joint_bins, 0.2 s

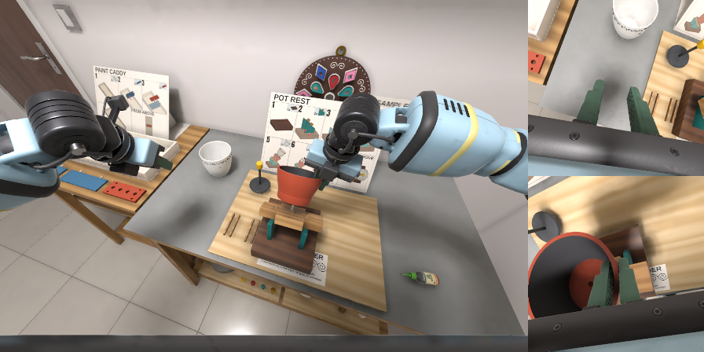R joints 110 38 -86 104 -98 83 90, 516 -144 953, 13 10 -99, -39 -91 -14, 10. L joints 93 58 -60 122 -118 84 48, 527 254 1015, 52 -10 -85, -19 -98 0, 31. Torso joints 434. Base. Head 0 47. Camera 179 0 1344, 68 0 -73, 0 -100 0

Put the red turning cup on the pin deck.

128 127 127 128 128 129 128 1 128 128 128 128 128 128 128 73 128 128 128 128 128 128
